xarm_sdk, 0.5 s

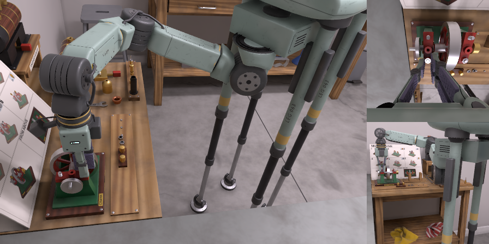R 774 -28 118, 0 0 -100, -54 -84 0, 13. Base. Camera 955 425 666, -56 -51 -65, -73 68 9
arm.set_servo_cartesian([773.5, -27.8, 117.8, 179.8, 0.1, -32.5])
arm.set_gripper_position(90)
base.move(0.0, 0.0, 0.0)

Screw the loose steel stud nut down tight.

arm.set_servo_cartesian([776.3, -26.1, 117.8, 179.9, 0.1, -78.1])
arm.set_gripper_position(68)
base.move(0.0, -0.1, 0.0)
